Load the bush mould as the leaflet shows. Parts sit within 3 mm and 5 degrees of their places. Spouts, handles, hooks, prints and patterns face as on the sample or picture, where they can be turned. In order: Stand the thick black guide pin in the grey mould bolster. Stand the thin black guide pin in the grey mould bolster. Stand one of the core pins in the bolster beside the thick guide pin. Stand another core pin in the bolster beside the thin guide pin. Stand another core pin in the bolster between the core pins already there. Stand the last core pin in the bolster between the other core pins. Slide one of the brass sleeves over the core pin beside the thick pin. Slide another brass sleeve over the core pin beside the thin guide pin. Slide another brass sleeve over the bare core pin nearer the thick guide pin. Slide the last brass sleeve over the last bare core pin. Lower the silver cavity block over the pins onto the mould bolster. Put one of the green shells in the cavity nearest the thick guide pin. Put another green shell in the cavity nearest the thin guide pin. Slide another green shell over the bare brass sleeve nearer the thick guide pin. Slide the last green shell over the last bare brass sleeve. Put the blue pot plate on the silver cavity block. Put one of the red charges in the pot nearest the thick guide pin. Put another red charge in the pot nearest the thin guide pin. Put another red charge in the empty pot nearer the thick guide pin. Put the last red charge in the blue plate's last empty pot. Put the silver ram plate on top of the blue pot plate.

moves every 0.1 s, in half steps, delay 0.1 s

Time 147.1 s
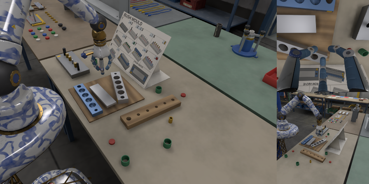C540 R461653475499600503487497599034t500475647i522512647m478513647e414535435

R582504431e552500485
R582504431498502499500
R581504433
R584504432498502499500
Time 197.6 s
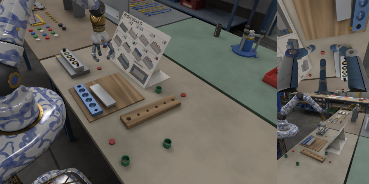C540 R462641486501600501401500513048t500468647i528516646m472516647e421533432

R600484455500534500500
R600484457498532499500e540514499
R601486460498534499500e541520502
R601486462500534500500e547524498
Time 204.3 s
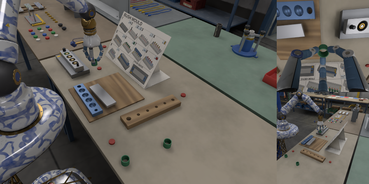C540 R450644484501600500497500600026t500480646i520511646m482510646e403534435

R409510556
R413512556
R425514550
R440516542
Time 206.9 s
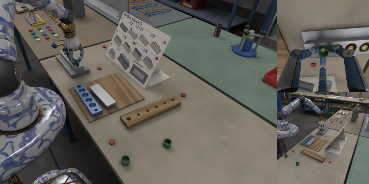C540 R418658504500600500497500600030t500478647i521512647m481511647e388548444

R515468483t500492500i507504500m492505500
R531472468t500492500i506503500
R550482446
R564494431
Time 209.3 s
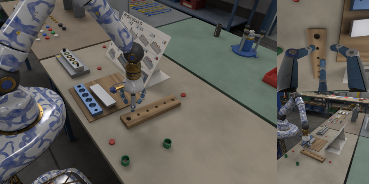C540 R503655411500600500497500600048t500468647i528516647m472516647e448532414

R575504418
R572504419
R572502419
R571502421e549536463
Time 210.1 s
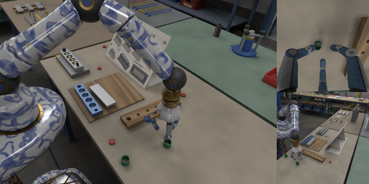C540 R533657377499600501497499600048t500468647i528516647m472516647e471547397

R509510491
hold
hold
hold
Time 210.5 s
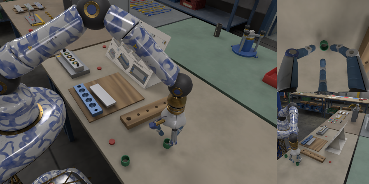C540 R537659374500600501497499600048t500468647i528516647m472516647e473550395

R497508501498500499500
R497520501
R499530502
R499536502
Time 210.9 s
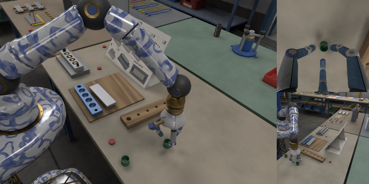C540 R536661374500600500497500600048t500468647i528516647m472516647e474550395

R500532500
R500522500
R500510500
hold
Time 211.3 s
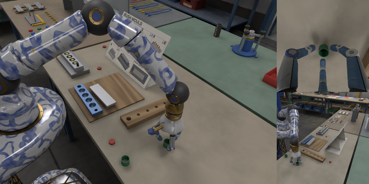C540 R536668375500600500497500600048t500468647i528516647m472516647e476554395

hold
Rt500503500i498499500m503498500
Rt500505500i496498500m505497500
Rt500505500i496498500m505497500
Rt500505500i496498500m505497500
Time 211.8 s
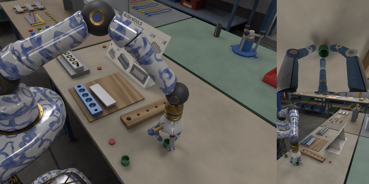C540 R536669375500600500497500600043t500471647i526515647m474515647e476554395

Rt500505500i496498500m505497500
Rt500505500i496498500m505497500
Rt500505500i496497500m505497499
Rt500505500i496497500m502499499
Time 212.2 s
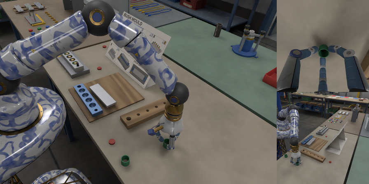C540 R536669375500600500497500600031t500477647i522513647m480511647e476554395

Rt500501500i497499499m504498499
Rt500505497i492496496m509495496
Rt500509495i487493493m514492493
Rt500511495i486492493m515492492
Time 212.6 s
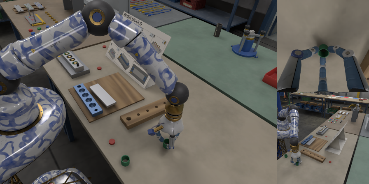C540 R536669375500600500497500600027t500479646i520512647m481510647e476554395

R500498500
R500484500
R497470501
R491458509m514493494e480472515
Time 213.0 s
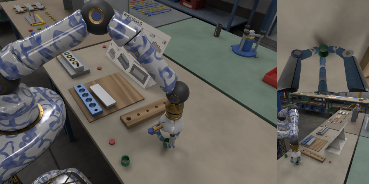C540 R536667375500600500497500600026t500480646i520512646m482510646e476554395

R482452520
R462466542500498500500
R445484563
R433490574
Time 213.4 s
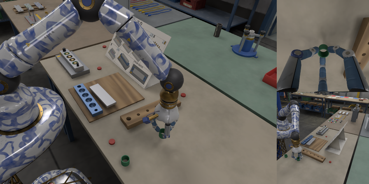C540 R530659381501600500496500600026t500480646i520512646m482510647e470546399

R428492581
R427492583499498502500e444470546
R427492583e443474546
R425492582e442474537
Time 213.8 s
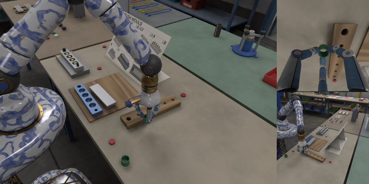C540 R514657399501600499495501600026t500480646i520512646m482510647e458537408

R426492580502498501500e444476533
R428492581
R427492583
R425492582501498503500
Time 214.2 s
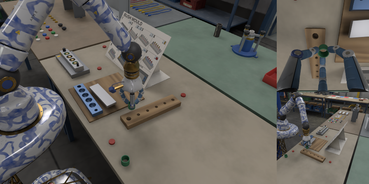C540 R498655417501600500494500600026t500480646i520512646m482510647e445532416

R426492580
R428492581e440492529
R427492583e439496530
R426492584500498500500e440498524
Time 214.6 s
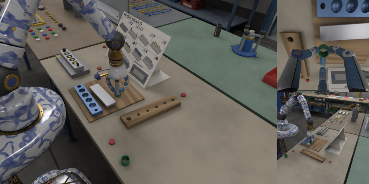C540 R481653435501600500494500600026t500480646i520512646m482510647e431529422

R428492581i487491494m515494493e443498521
R426492580501498503500e444502520
R425492582
R426492580502498501500
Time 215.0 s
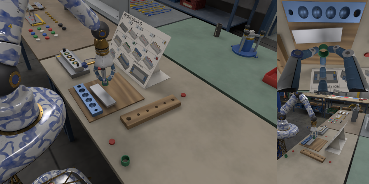C540 R467652452501600499492501600026t500480646i520511646m483510646e418529427

R428490581
R426492580
R425492582499498502500e449518522
R425492582e451520523
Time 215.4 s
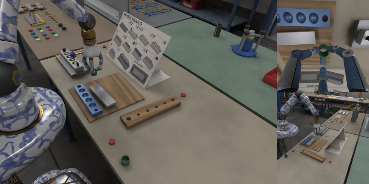C540 R449650472501600499491501600026t500480646i521511646m483510646e406530431

R426492580502498501500i486492493m513493494e457522519
R426492580e460524518
R425492582502498501500e464528520
R427496583e466534524
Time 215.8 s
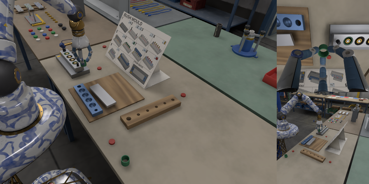C540 R432648490501600499490501600026t500480646i520511646m483510646e396536436

R426500580502498501500e468540525
R426504580e472546526
R429506579502498501500e477550529
R435508571e483550527
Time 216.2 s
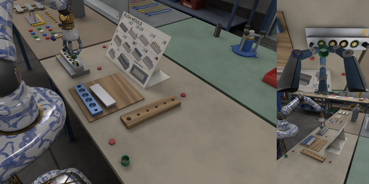C540 R416649508501600499489501599026t500480646i520511646m483510646e388545442

R448510557e489546523
R465514541e493538519
R480516524
R493510510
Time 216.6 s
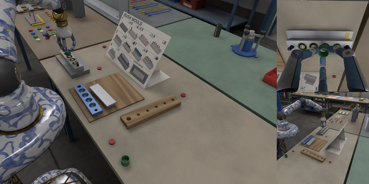C540 R405651520501600499489501599026t500480646i520511646m483510646e385556447

hold
hold
hold
hold
R505508503
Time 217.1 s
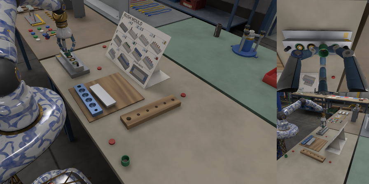C540 R405652521501600500489500599026t500480646i520511646m483510646e385557448

R509516504i485493493m513492494
R507520503
R502520501
R500520500
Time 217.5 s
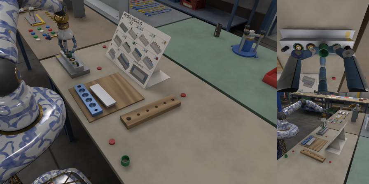C540 R406655521501600500489500599026t500480646i520512646m482510647e386559449

R500518500
hold
Ri487491494m514493493
hold
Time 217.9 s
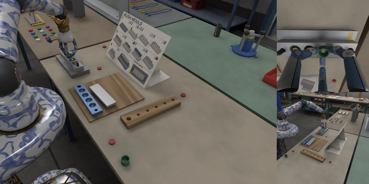C540 R406659521501600500488500599026t500480646i519512646m482509647e386561450

R500500500
Rt500507497i490494495m511495495
R500498500t500503499i496498499m504498499
Rt500499500i500501500m499500500
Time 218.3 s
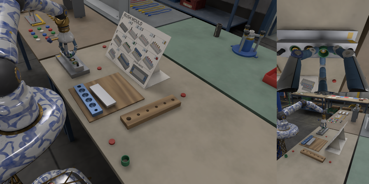C540 R406659521501600500488500599027t500480646i520512646m482510647e386561450

R500496500t500499500i501501500m499500500
R501494498t500498500i501501500m498501500
R501482498t500498500i502501500
R503472493t500495500i505502500m494504500
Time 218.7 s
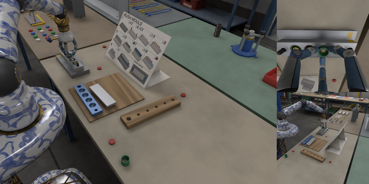C540 R406658521501600500489500599031t500477646i522513647m480511647e386561450

R514470476t500492500i506503500m492505500
R526474455t500493500
R537482431m497503499
R548490414t500498500e504438464
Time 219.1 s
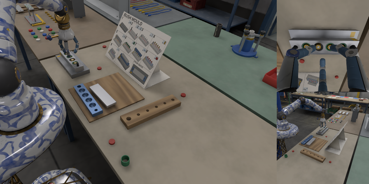C540 R410652514500600500488500599046t500469646i527516647m473515647e387553446

R551496407e508442464
R553500403e517446464
R554500402e522450464
R553500403e525456466
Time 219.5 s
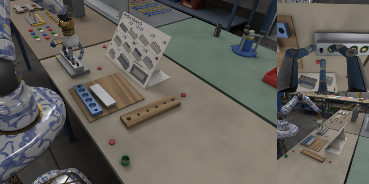C540 R421651493500600501488499599048t500468646i528516647m473516646e389539438

R553502403e529460467
R555504404e533464469
R553504403e536468471
R553504403e539472470
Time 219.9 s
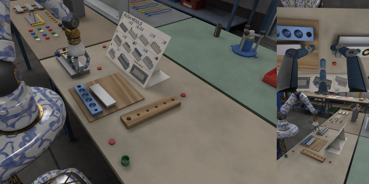C540 R432652474500600501488499599048t500468646i528516647m473516646e396530430

R553504403e541474471
R553504403e543478470
R553504403e545480471
R553504403
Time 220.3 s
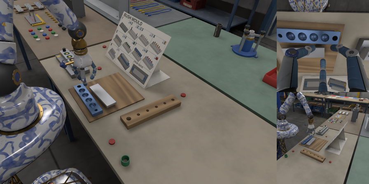C540 R443653453500600501488499599048t500468646i528516647m473516646e406523423

R553504403
R553506403
R553506403
R555504404
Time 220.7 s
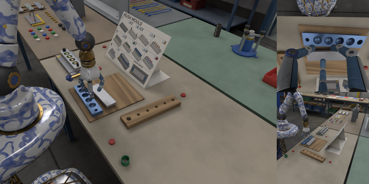C540 R456654428500600501488499599048t500468646i528516647m473516646e418520415

R554504402e548498470
R553504403e548502470
R553504403
R552506401
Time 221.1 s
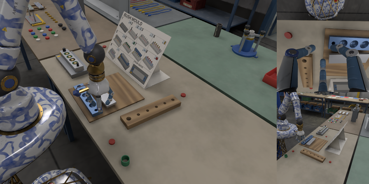C540 R468655407499600501488499599048t500468646i528516647m473516646e430519407

R551506403496500498500
R553504403
R553504403
R551504403e547516463
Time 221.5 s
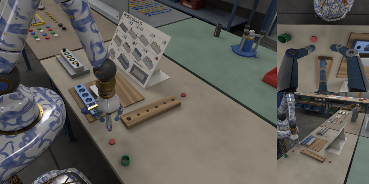C540 R478656388499600500488500599048t500468646i528516647m473516646e442520397

R551504403
R551504407
R546504413
R536506429
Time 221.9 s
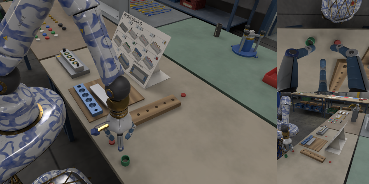C540 R490657364499600500488499599048t500468646i528516647m473516646e453524387

R525512452
R516516472
hold
R501502498
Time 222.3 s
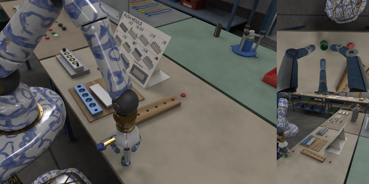C540 R495659355499600500488500599048t500468646i528516647m473516646e459529381

hold
hold
R499508502
R498518504
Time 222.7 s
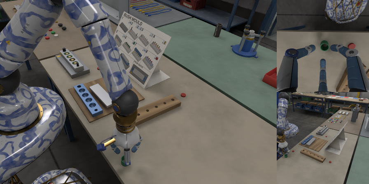C540 R495660355500600500488500599048t500468646i528516647m473516646e459529381

R496530503
R496536503
R499530502e519520498
R500520500
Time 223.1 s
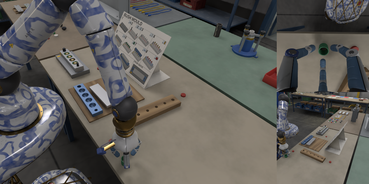C540 R495667355500600500488500599048t500468646i528516647m473516646e463532379

R499510502
hold
hold
R500500500t500502500i497498500m502499500
Rt500505500i495497500m504498500
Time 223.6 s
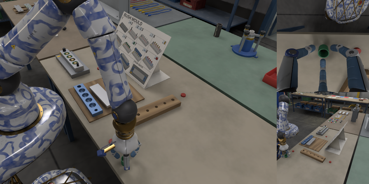C540 R495669355500600500488500599048t500468646i528516647m473516646e465534379

hold
Rt500505500i495497500m504498500
Rt500505500i495497500m503498500
Rt500505500i495497500m503498500
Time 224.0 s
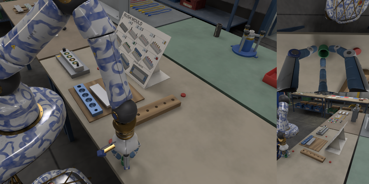C540 R495669355500600500488500599036t500474646i522513647m477514646e465534379

Rt500505500i495497499m503498500
Rt500505500i495497499m503498500
Rt500499500i499500500m501499500
Rt500503498i494497497m505497498
Rt500508496i489493494m510494495
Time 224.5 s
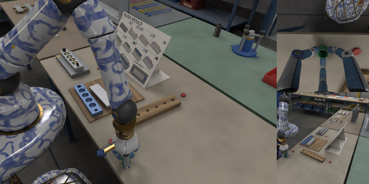C540 R495669355500600500488500599029t500478647i519511647m479512647e465534379

Rt500512495i486491492m514492493
R500496500t500509496i489493495m511494495
R500484500t500507498i492495497m508495497
R499472502
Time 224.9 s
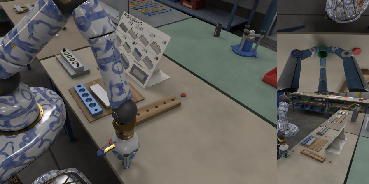C540 R495669355500600500488500599026t500479646i517510646m480512646e465534379

R494460508t500507497
R488454521
R476466546
R464482569t500508497i490493495m510494496
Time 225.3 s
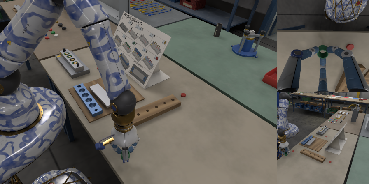C540 R493660358500600500488500599027t500479646i517510646m480512646e458528382

R457490584t500509496i489493494m512493494
R451492592t500510496i487492494m513493494e456480550
R450492594i489493495m511493495e453482551
R450492596t500508497i491494496m510494496e451484545
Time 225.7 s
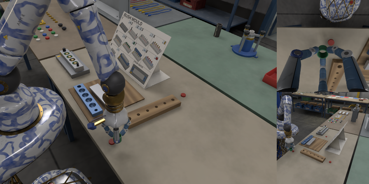C540 R486658373500600500488500599026t500479646i517510646m480512646e449523392

R450492594m509495496e451486543
R450492594t500509497i490493495m510494496e449490542
R451492596502500501500t500510496i488492494m512493495e447492541
R450490596t500509496i490493494m510494495e444494538
